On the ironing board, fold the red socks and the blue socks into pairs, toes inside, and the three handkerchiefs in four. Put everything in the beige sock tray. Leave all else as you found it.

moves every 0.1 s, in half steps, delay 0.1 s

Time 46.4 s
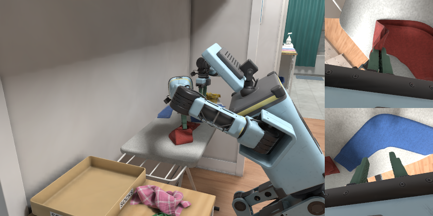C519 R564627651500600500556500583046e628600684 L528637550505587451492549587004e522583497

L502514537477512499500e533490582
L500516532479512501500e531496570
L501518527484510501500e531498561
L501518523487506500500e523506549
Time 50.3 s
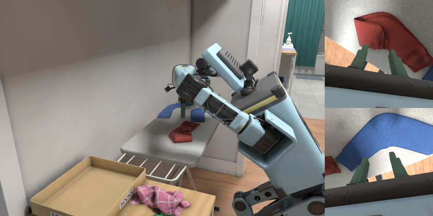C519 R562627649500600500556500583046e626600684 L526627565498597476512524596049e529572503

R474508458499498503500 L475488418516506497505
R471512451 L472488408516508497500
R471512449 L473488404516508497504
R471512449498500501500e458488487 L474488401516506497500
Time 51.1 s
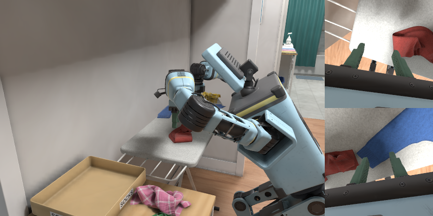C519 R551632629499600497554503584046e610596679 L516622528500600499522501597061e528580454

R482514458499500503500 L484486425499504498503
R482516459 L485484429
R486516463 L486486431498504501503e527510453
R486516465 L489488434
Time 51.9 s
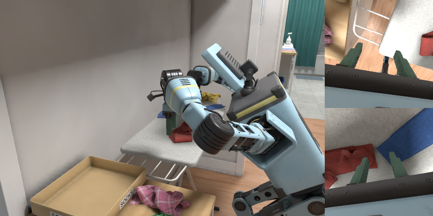C519 R544639611498600497554504584046e595595672 L509616496501600500528500596075e538588431

R492512475 L495492458498502501500
R491512478 L496492461498502501500
R491510480 L495492466500502500503
R493510479 L496494470500502500500
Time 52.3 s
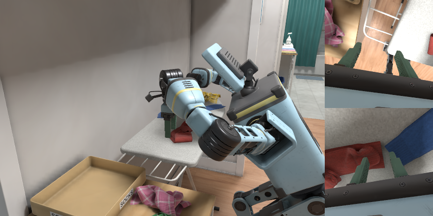C519 R542642606497600497554504584046e591595669 L508614487500600500529500596074e542591426

R494510481 L497494472
R495508485 L496494474500502500500
R496508487498500501500 L496496476e513500489
R496508487 L499496477e515496489
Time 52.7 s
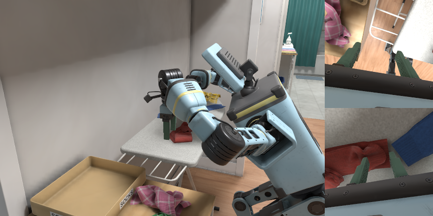C519 R541644602497600496554504584046e587596667 L507613480500600500531500595077e544593423

R496504489 L499496484500500500503e510496492
R498502494
hold
L500500500
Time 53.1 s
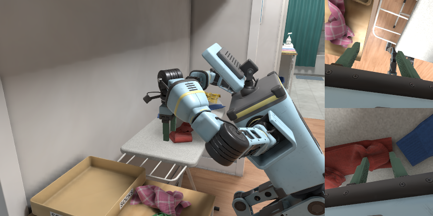C519 R540645600497600496554505584046e585596666 L507612478501600500531499595080e546592421

hold
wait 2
R501506502
R503514501
R503518501
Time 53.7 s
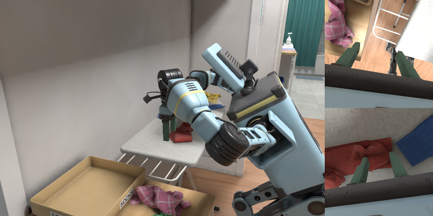C519 R540646600497600496554505584046e586597666 L507612477501600500531500595080e546592421

R501516502
R500510500
hold
R500500500500500500497
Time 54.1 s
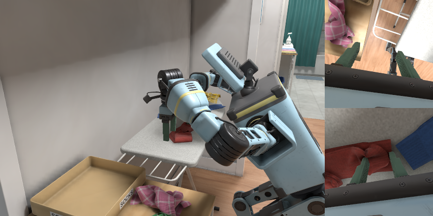C519 R540649600497600496554505584046e586598667 L507612478501600500531500595080e546592421

R500500500500500500496
R500500500500500500509
hold
hold
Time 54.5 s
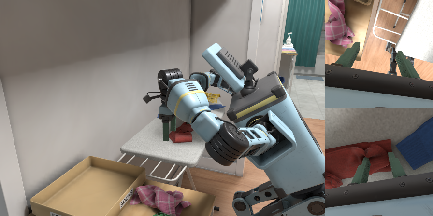C519 R541649600497600496554505584042e586598667 L507612478501600500531500595080e546592421

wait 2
R500502500
R500506500
R500506500
R500506500
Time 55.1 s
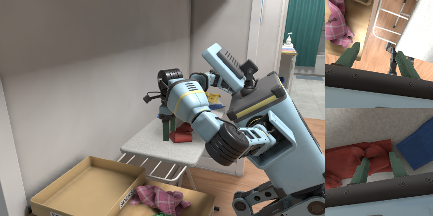C519 R541649600497600496554505584045e586599667 L507612478501600500531500595080e546592421

R500506500
R500506500
R500506500
hold
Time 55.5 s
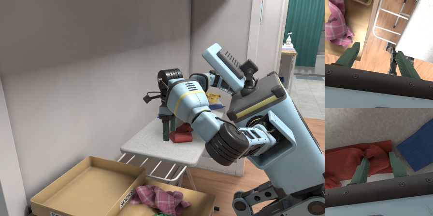C519 R540651600497600496554505584045e585599667 L507612478501600500531500595080e546592421

R500504500
hold
R500506500
hold
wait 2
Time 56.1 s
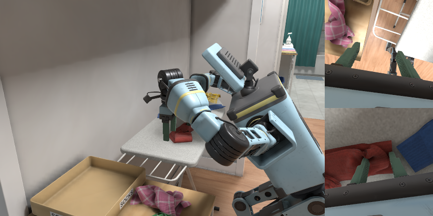C519 R541651600497600496554505584045e585599667 L507612477500600500531500595080e546592421

hold
R499504498500500500494
R497504497
R497504497500500500494
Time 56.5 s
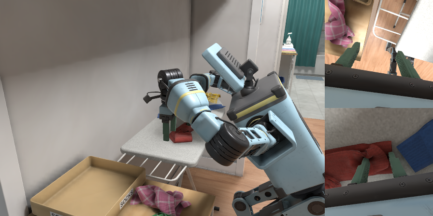C519 R540651600497600496554505584039e585599667 L507612477501600500531500595080e546592421

R496504495
R496504495500500500493
R496504495
R496504495499502498493
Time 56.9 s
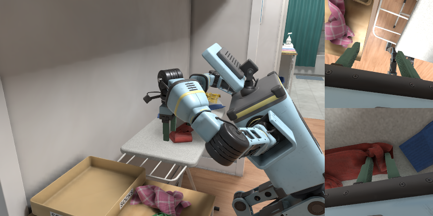C519 R540651599497600496554506584026e584599666 L507612477501600500531500595080e546592421

R496504495
R496506495502500499493
R496504493
R496504495500500500496
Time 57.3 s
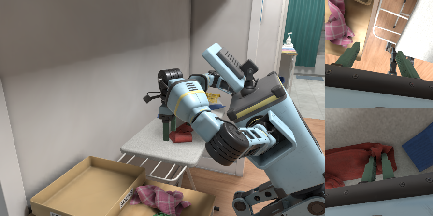C519 R539651598497600496554505584013e583599665 L507612477500600500531500595080e546592421

R496506495
R496506495499500498495
R496504493
R496504495
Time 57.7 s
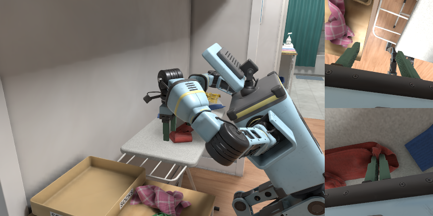C519 R538651597497600495554506584004e582599664 L507612478500600500531500595080e546592421

R497506497
hold
hold
R497496497
R496492493
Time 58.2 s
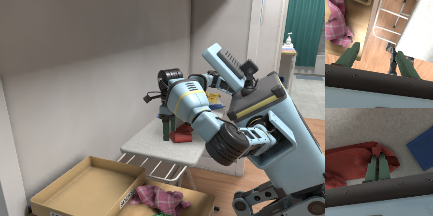C519 R538651596497600496554505584004e582599664 L507612478500600500531500595080e546592421

R494490489502500499500
R494486487502498499500
R493480485
R493476485502498499500
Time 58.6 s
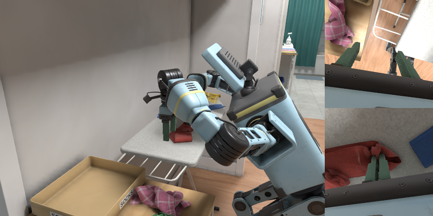C519 R537649594498600496554504584004e580598661 L507612477501600500531500595080e546592421

R490474482504498499500
R488472477504496499500
R484470471506494498500
R481468468507492496500
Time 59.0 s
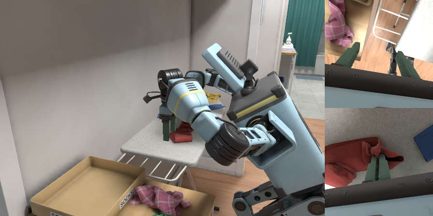C519 R535643590499600498552502585004e576595657 L507612478501600500531500595080e546592421

R479472463509488495500
R478478459509488495500
R477482455511488494500
R476486453513486494500e467480425
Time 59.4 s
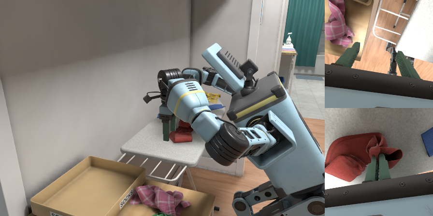C519 R531637583502600504546496589004e569590645 L507612478501600500531500595080e546592421

R481494449515484495500e471484425
R486502450515484495500e473490425
R491508453513484496500
R494512456511486496500
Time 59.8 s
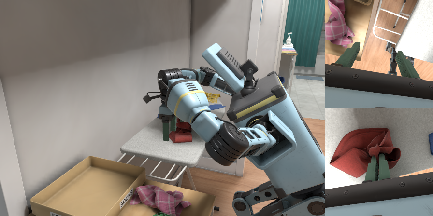C519 R526635571506598516535483592004e562587628 L507612477500600500531500595080e546592421

R493516460510488497500e490492442
R495518466510490497500e496486449
R495518472506494498500e495494459
R495518478504496499500e494502470
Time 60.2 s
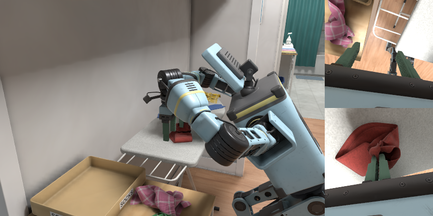C519 R525638562507597525525474593004e560586616 L507612477501600500531500595080e546592421

R497518484504496499500
R498518488
R499516490502498499500
R499514492502498499500
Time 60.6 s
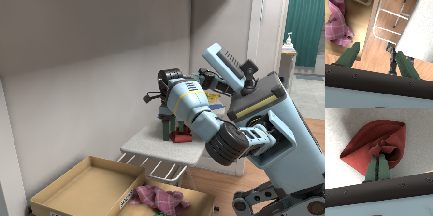C519 R524642558507596528523471593004e559587610 L507612477501600500531500595080e546592421

hold
R499502498
hold
hold
R501500491496498501500
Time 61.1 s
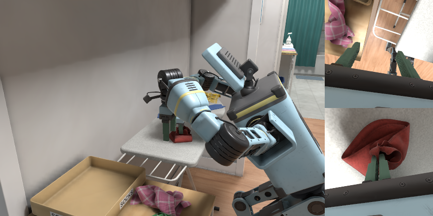C519 R524644557507596529522471593004e558588609 L507612478501600500531500595080e546592421

R501498483492498502500
R500498481490500503500
R501498483490500501522
R500498487
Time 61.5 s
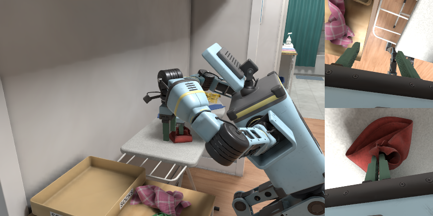C519 R524644554505597524522475594004e558588609 L507612477501600500531500595080e546592421

hold
R498500494498500501500
R498500494496500501500
R496500487492500502500
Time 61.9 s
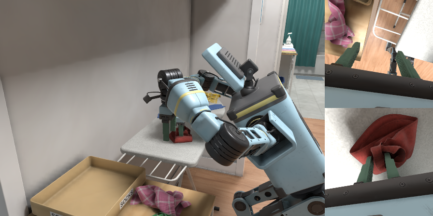C519 R524644552505598521521478595026e558589609 L507612477501600500531500595080e546592421

R495500478489500504500
R493500471482500504500
R492500469478500505500
R492498469478500505500
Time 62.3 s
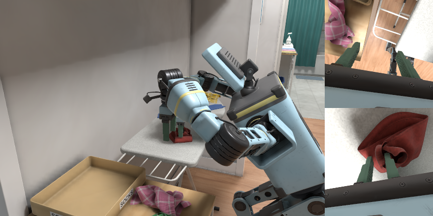C519 R522644548503599513522487597026e557590609 L507612477501600500531500595080e546592421

R493498466478500505500
R491496467477500506500
R492492469477500506500
R493482473480500504500
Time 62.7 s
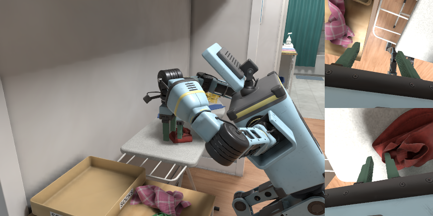C519 R521643540499600496522505598026e557592612 L507612477501600500531500595080e546592421

R493470479482500504504
R496458493486500502500
R499450509490502501509
R499444534e514474531
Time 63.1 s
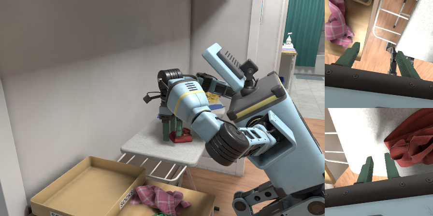C519 R519637536496598482521518596026e557592614 L507612477501600500531500595080e546592421

R502446556502502499511e519468538
R509460571506504500500
R514476575506502498508
R515482579506502498500
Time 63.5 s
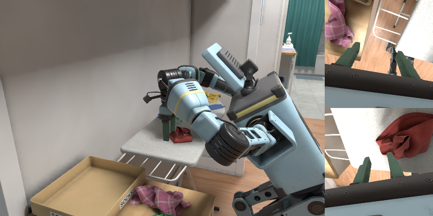C519 R520626547495598482523519595037e561587623 L507612477501600500531500595080e546592421

R517482579
R519484576504502499500
R521484575506502498504e530490553
R522486575506502498500e534488552
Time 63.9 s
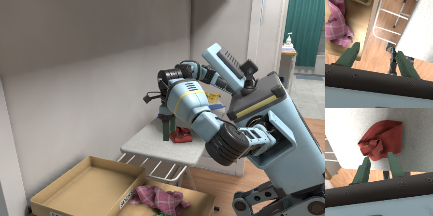C519 R524622564496599485525515596039e566586637 L507612478501600500531500595080e546592421

R523488577506502498500
R525488576506502498500
R526488573506502498504
R528492573506502498500
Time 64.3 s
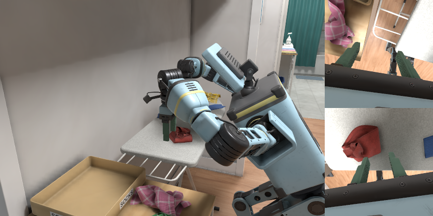C519 R529619581497599489527511596043e574585649 L507612478501600500531500595080e546592421

R530494572506502498500e543498547
R534494573506500498500
R536496572506500498504
R538498570506502498500
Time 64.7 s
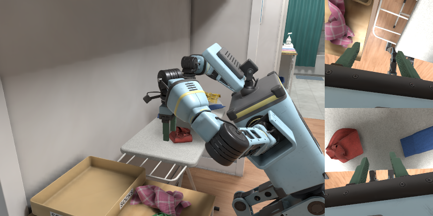C519 R536617597497600493528508596047e584585660 L507612477501600500531499595080e546592421

R538498572506502498500
R544500576506502498500e559510544
R547502579506502498504e562512543
R543502572506502498500e556514536
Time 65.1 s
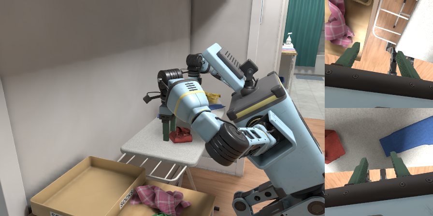C519 R545617614498600497529504596051e595588670 L507612477501600500531500595080e546592421

R533500556506502498500e544510526
R519500532
hold
hold
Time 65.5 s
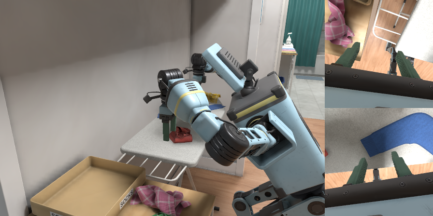C519 R552617626499600500530500595055e605590676 L507612478501600500531500595080e546592421

R499500498
L501500502
L501500510500496500500
L504500518500492500500
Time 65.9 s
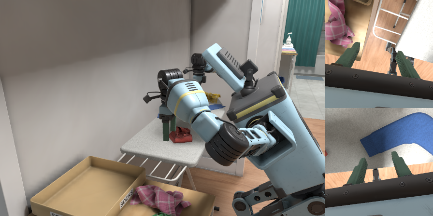C519 R552617626499600500530500595055e605590676 L507612478501600500531500595080e546592421

L506502523500490500500e487496513
L507502527500488500497e483502514
L506502530500488500500e480502517
L506502532500486500500e480502517
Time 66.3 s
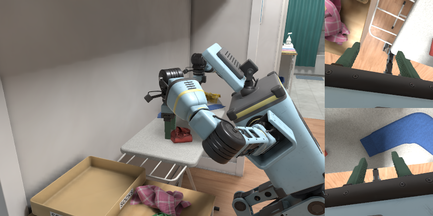C519 R552617626499600500530500595055e605590676 L508612483500600500524500597077e544592424

L508502537500484500500
L510504543500482500500
L511504547500478500500
L511506551500476500496
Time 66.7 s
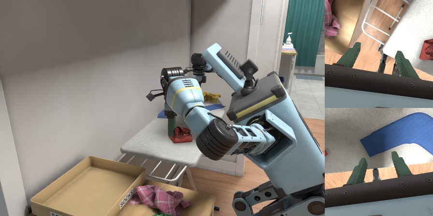C519 R552617626500600500530500595055e605590676 L510613491500600500512500599077e540591428

L512508557502474499500
L516510560502470499500
L517512564500468500500e483476537
L518514568500468500496e482474542
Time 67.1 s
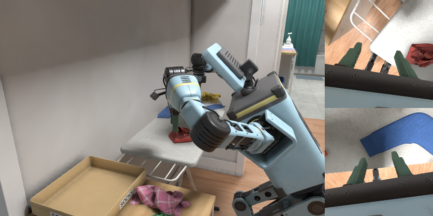C519 R552617626500600500530500595055e605590676 L513614503500600500491500600073e535587435

L521514569500466500500e481478544
L521516569500464500500e480480549
L519518570502462499500e475492552
L521520569502462499496e473498553
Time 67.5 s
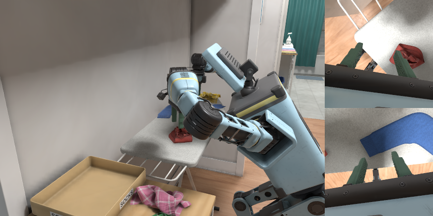C519 R552617626500600500530500595055e605590676 L517617516500600499469501595069e531582445

L520520567502464499500
L521518565500464500500
L520520561500464500500
L521522558502466499500
